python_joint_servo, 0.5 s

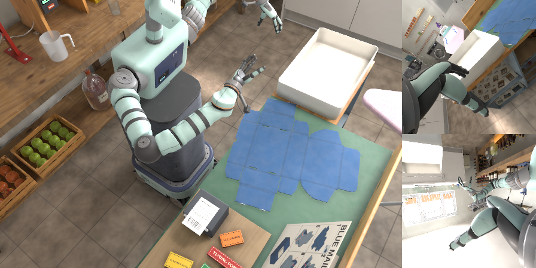R joints 89 54 -60 107 -2 25 -40, 491 70 346, 44 77 47, -68 63 -38, 81, tips 13 -10 103, 18 89 104, 3 90 105. L joints -40 78 74 129 119 -91 48, 338 448 189, 0 0 -100, -100 0 0, 81, tips 13 10 103, 18 -89 104, 3 -89 105. Torso joints 190. Base. Camera 880 -728 1175, -38 44 -82, 81 58 -6
right.servo_j([1.546, 0.948, -1.044, 1.866, -0.039, 0.435, -0.703])
right.gripper.move(0.081)
right.move_thumb(0.013, -0.010, 0.103)
right.move_index(0.018, 0.089, 0.104)
right.move_middle(0.003, 0.090, 0.105)
left.servo_j([-0.706, 1.367, 1.297, 2.243, 2.069, -1.582, 0.836])
left.gripper.move(0.081)
left.move_thumb(0.013, 0.010, 0.103)
left.move_index(0.018, -0.089, 0.104)
left.move_middle(0.003, -0.089, 0.105)
torso.move(0.190)
base.move(0.000, 0.000, 0.000)

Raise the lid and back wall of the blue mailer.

right.servo_j([1.289, 1.026, -0.750, 1.792, 0.797, -0.337, -0.175])
left.servo_j([-0.706, 1.366, 1.294, 2.242, 2.068, -1.581, 0.834])
